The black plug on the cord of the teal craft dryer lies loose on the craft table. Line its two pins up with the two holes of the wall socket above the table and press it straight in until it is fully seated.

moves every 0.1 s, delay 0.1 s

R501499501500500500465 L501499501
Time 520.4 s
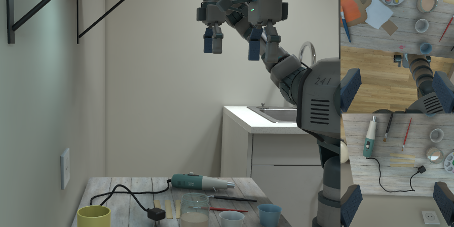C508 R526503576500600500515500401096e552467649 L545505498500600500485500599096e592474437

R499502499
R496508496
R491517490500503500500
R485527484500507500500
R482534480499510500500e484505483
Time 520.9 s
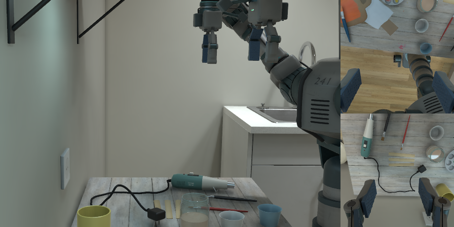C508 R523509573501600500512500401061e549468647 L545505498500600500485500599096e592474437

R481536479499513501500e485505481
R481536480499514501500e483506480
R480536480499515500500e482508478
R480537480499515500500e482509477
R481538480499515501500e482511476
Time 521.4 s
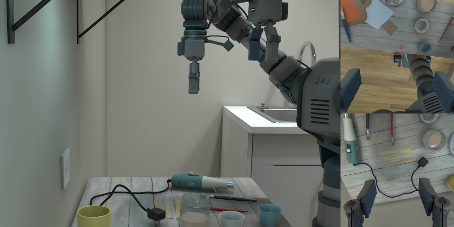C508 R511529561501600500486500401061e541471637 L545506498500600500485500599096e592474437

R481537480499515501500e483512475
R481538480499515501500e482515474
R482538480499514500500e483516474
R482539481499514500500
R483539482499515501500
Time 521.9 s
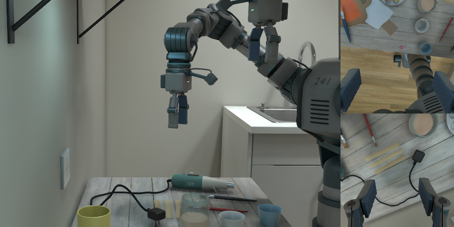C508 R501551549502600499460500408061e532478623 L545506497500600500485500599096e592474437

R484540483499515501500
R485540484499515501500
R486541485499515501500e488523475
R487543487499514500500e489524475
R489545489499513500500
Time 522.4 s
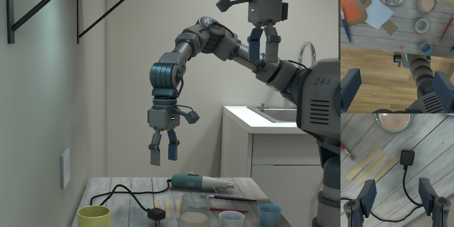C508 R492574540501600499436500423061e524489609 L545506497500600500485500599096e592474437

R492543491499510501500
R496538494499505501500e490531491
R498528498e491528497
R500518500
R500508501
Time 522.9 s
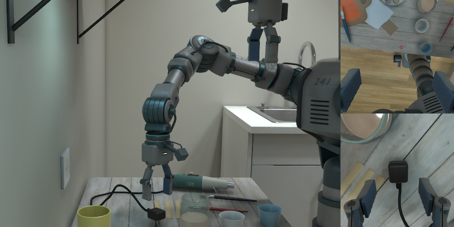C508 R489595535501600498428500431061e519505601 L545506497500600500485500599096e592474437

R501501501 L502498501
hold
hold
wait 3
R502497502
hold
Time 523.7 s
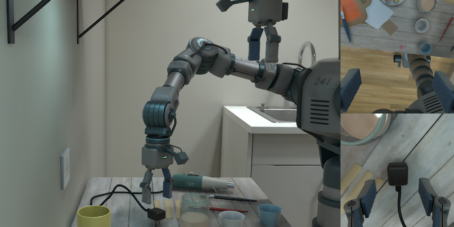C508 R489596535501600498428499431061e519505601 L545505497500600500485500599096e592474437

hold
hold
R500502501500501500500
R500506501
R500512500
R500517500
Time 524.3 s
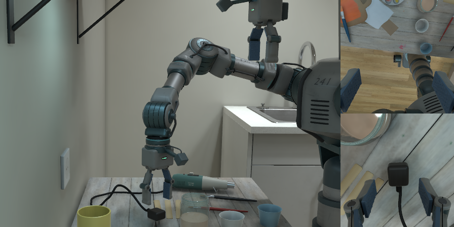C508 R489597536501600498427499432061e519506601 L545505497500600500485500599096e592474437

R501517500
R501514500e497517499 Le497501500
R501509501e497515502
R501505502e497513501
R501501501
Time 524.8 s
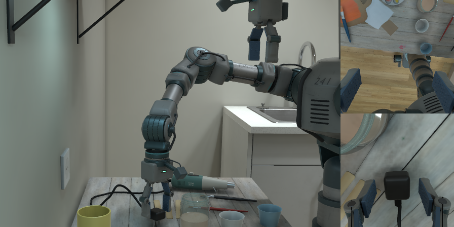C508 R488606535501600498427499432061e517513600 L545505497500600500485500599096e592474437

hold
hold
R501498501500500500460
R501499501500500500460
R501499501499500500460
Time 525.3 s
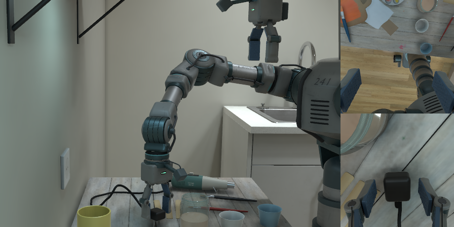C508 R488607535501600498427499432049e517514601 L545505497500600500485500599096e592474437

R501498501499500500460
R501498501500500500464
hold
hold
hold
R501492501
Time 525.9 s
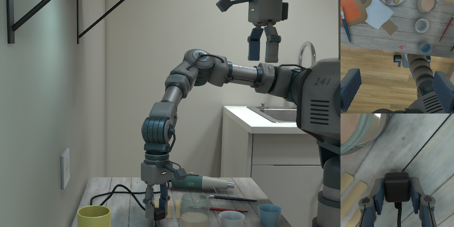C508 R488607535501600498427499432035e517514601 L545505497500600500485500599096e592474437

R500485501498501500500
R498477500492502501500
R496473498485503503500
R495474497478505503500
R494477496473506502500
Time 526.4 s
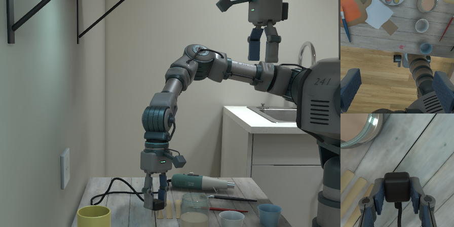C508 R487597534498598482425487435035e517509613 L545505497500600500485500599096e592474437

R493480495470507501500
R493483495470509500500e502521543
R493485495471510499500e503525537
R493485495471511498500e504530533
R491486495472513496500e505534529
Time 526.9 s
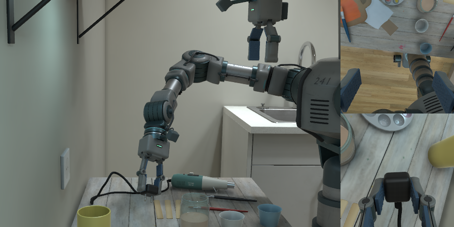C508 R483589531492579439417461460035e518516632 L545505498500600500485500599096e592474437

R489486495473514495500e505534522
R489487495475516495500e504529514
R489487494476518494500e502517506
R489488493478520494500e497497492
R488489493480521494500e494484482
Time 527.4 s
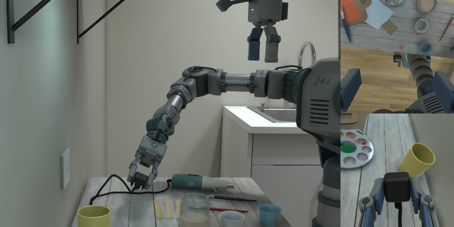C508 R477582528477543413408461506035e520528643 L545505498500600500485500599096e592474437

R487488493482523495500e493483476
R486490495484525495500e493488473
R485492496487527496500e493496471
R485493496488528498500e493504469
R486493497489529499500e494509468
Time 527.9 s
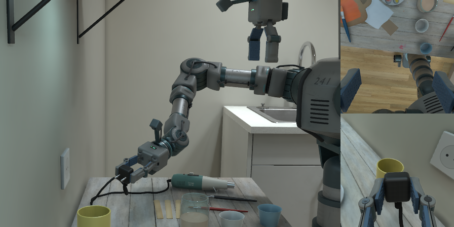C508 R468577524437518424422482560035e516522628 L545505498500600500485500599096e592474437

R487494497490529500500e495515465
R486493497491530501500e496519460
R486495497492529503500e498523457
R484495497493528504500e501524455
R483495497493527505500e504524454
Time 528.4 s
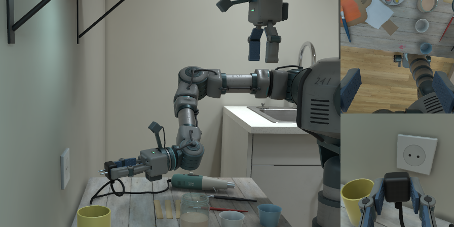C508 R459575523406507465465494593035e515531607 L545505497500600500485500599096e592474437

R481496497495521505500
R480496497496515504500
R483495499498508502500
R489497500
R495497500
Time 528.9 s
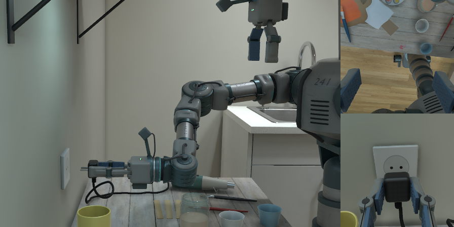C508 R449574521400500494494499600035e517538594 L545505497500600500485500599096e592474437

hold
hold
hold
hold
R499498501
R497498501499500500500
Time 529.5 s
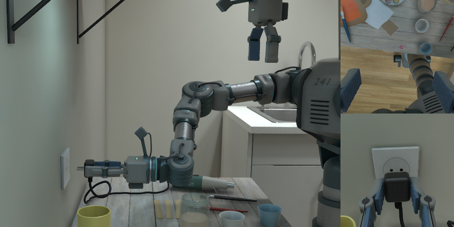C508 R448574521400500494494500600035e517538594 L545505497500600500485500599096e592474437

R495497500499501500500
R494497500499502501500
R493498499
R492498500499500500500
R491498501499500500500
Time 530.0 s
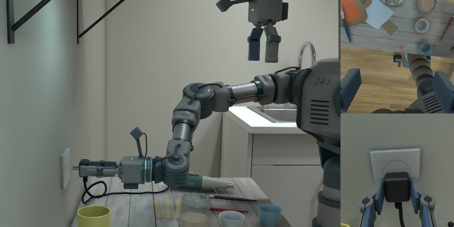C508 R445574520400499495495501600035e518539592 L545505497500600500485500599096e592474437

R492498501
R492498501
R492498501
R490498501
R488498501
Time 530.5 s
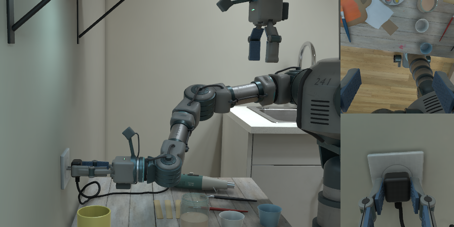C508 R440574520400499496495501600035e519540590 L546505497500600500485500599096e592474437

R488498501
R486498501
R486498501
R486498501
hold
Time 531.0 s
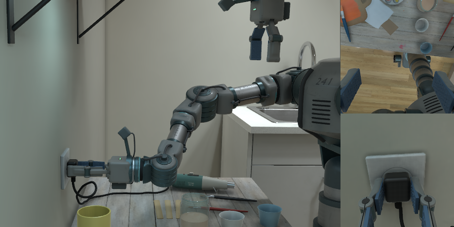C508 R438574519400499496496501600035e519541589 L546505498500600500485500599096e592474437

hold
hold
R493498501
R497498501
R500498501
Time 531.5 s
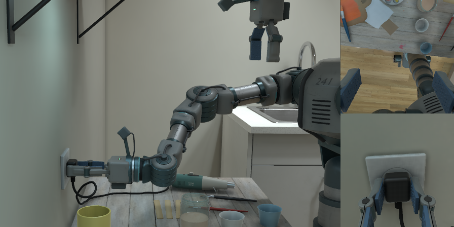C508 R438574519400499495495501600035e519541589 L546505498500600500485500599096e592475437

R503498501
R503498501
hold
hold
R502498501499500500526
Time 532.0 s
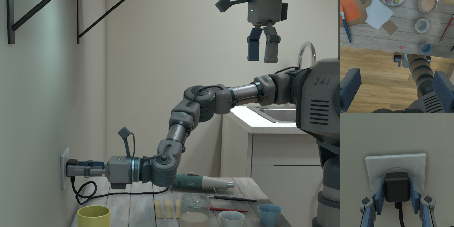C508 R438574519400499495495501600035e519541590 L545506497500600500485500599096e592474437

hold
R501498501
R500498502
hold
R502498502
